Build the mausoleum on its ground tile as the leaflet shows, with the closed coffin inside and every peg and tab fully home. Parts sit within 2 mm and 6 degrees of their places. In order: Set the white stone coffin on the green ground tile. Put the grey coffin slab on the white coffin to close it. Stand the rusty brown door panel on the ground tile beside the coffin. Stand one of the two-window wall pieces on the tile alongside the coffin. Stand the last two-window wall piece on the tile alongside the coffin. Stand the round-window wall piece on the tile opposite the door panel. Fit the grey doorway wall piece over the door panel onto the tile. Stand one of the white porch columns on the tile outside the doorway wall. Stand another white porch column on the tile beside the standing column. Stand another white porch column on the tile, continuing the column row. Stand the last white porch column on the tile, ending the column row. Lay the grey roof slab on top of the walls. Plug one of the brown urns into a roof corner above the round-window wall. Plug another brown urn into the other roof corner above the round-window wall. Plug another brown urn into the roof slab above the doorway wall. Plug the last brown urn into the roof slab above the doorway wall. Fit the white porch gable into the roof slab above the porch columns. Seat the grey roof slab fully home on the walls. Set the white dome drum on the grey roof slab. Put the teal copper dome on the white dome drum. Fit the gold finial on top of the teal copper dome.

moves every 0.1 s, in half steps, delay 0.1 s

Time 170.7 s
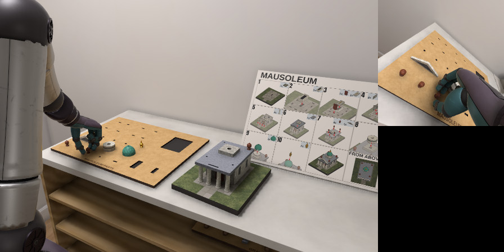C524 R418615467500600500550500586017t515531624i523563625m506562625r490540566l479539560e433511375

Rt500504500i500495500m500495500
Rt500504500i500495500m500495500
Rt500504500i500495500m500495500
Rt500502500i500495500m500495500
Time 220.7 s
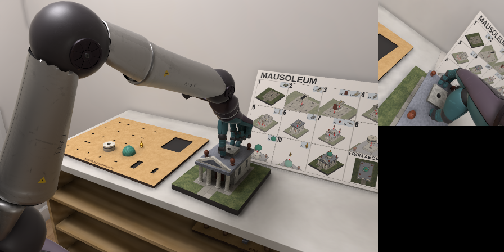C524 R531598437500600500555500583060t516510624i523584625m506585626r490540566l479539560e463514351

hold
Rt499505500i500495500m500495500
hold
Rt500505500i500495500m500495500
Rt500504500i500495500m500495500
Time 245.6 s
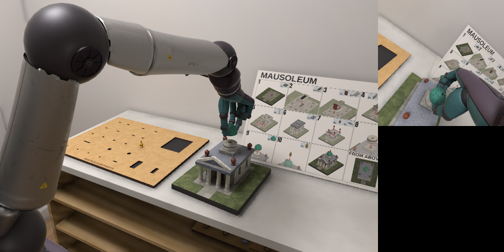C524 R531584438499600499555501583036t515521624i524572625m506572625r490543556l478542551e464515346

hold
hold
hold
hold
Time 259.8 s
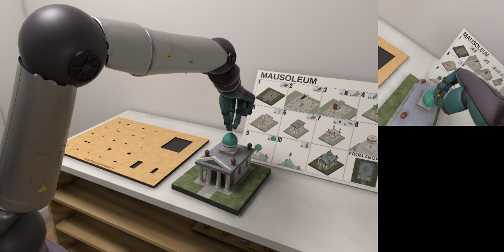C524 R531580437502600501555498583003t516537624i524555626m506554625r490543556l478542551e464515342

hold
hold
R497500499
R499504498
R499506498
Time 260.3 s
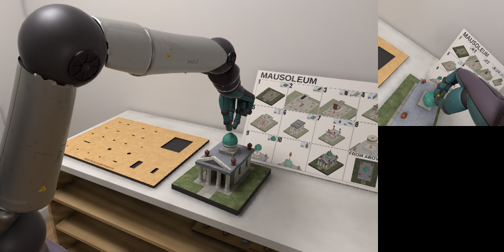C524 R530580437502600501555498583003t515537624i524555626m506554625r490543556l478542551e464515342

R499508498
R499506498
R497506499
R497504499
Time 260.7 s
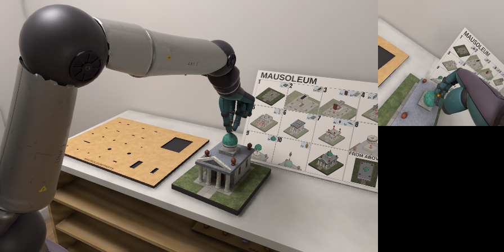C524 R531582437502600501555498583003t515537624i524555626m506554625r490543556l478542551e464515342

R497504499
R499502498498500501500
hold
R499500498
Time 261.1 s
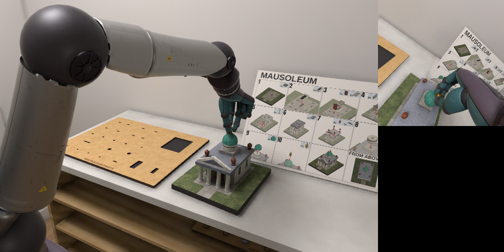C524 R531583437501600501555499583003t515537624i524555626m506554625r490543556l478542551e465515342

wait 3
R497500499
R497502499
R499504498
hold
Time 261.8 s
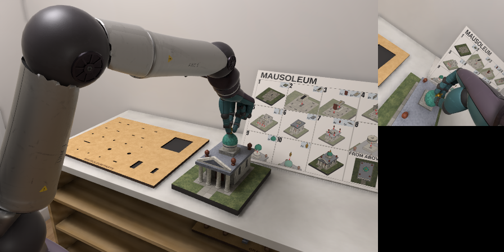C524 R530583437501600501555499583003t515537624i524555626m506554625r490543556l478542551e465515342

hold
hold
Rt500507498i499496498m500497499
R497498499t500502499i500499499m500499499
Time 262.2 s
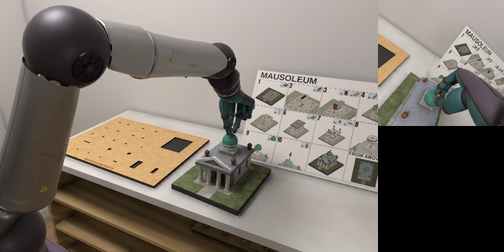C524 R531583437501600501555499583003t515537624i524555626m506554625r490543556l478542551e465515342

Rt500499500i500501500m500501500
Rt500497500i500503500m500503500
Rt500495500i500505500m500505500
Rt500483500i500515499m500516499r500498504l500499504
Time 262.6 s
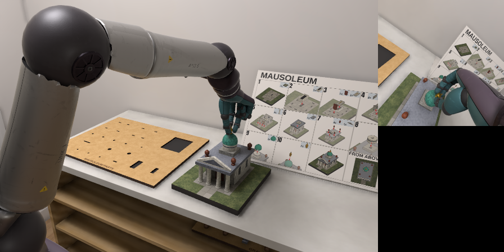C524 R530583437501600501555499583010t515533624i524558625m506558625r490543556l478542551e465515342

Rt500473500i500528500m500523500l500499503
Rt500476500i500526500m500526500r500498507l501498506
Ri500517500m500518500r500500504l501499503
Rr500500504l500500503
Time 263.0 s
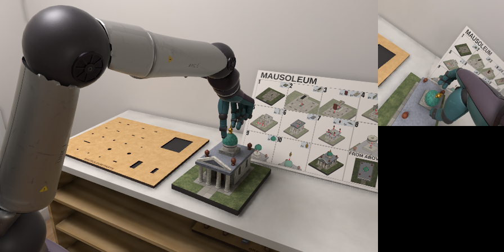C524 R530583437501600501555499583062t515508624i524586625m507584625r490541562l478540556e465515342

Rm500503500l500500502
Rr500500502
hold
Rr500499501l501500501
R499494498r500499501
R499478498
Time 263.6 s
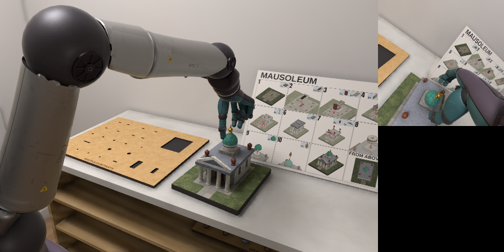C524 R530583437501600501555499583070t515505624i524589625m507589625r490540566l479539559e465515342

R498458496
R491438489
R483428475e466486481
R465428447
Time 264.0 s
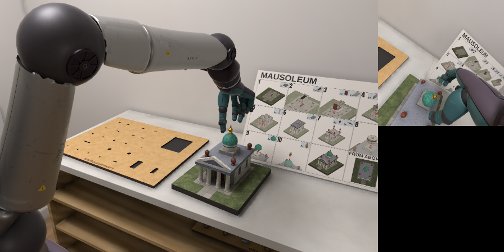C524 R530577436501600501555499583070t515505624i524589625m507589625r490540566l479539559e463515342

R447434420
R433446402
R427456396e323460522
R430476404
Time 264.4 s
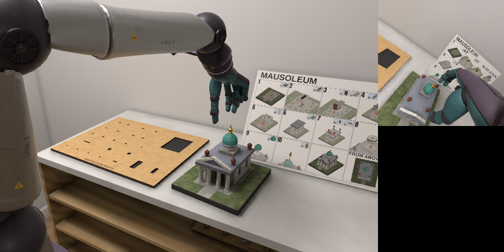C524 R523567424502600501556498583070t515505624i524589625m507589625r490540566l479539559e450510337

R437492416e321484607
R454512437e376498588
R472524459e433504547
R486522478e473502513
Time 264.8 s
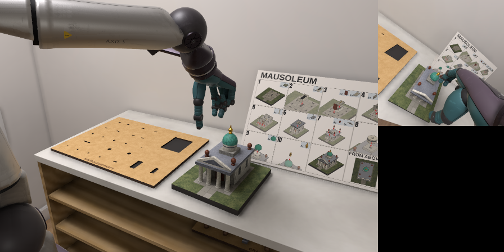C524 R513566411502600501555499583070t515505624i524589625m507589625r490540566l479539559e420506350

hold
hold
hold
hold
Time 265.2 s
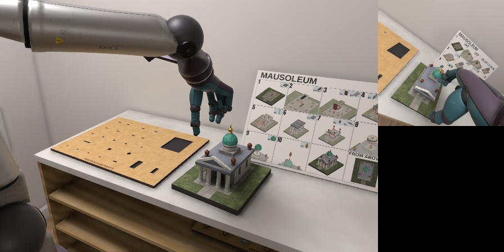C524 R512568410502600501555499583070t515505624i524589625m507589625r490540566l479539559e419506351

hold
hold
R501500497
hold
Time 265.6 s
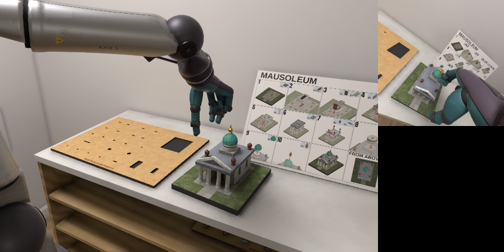C524 R512568410501600501555499583070t515505624i524589625m507589625r490540566l479539559e419506351

hold
hold
hold
hold
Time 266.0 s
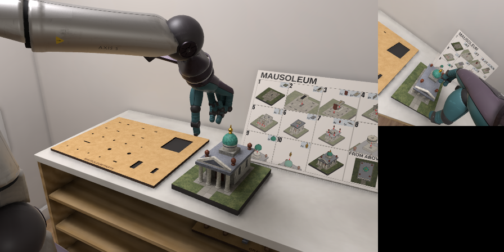C524 R512568410501600501555499583070t515505624i524589625m507589625r490540566l479539559e419506350

done
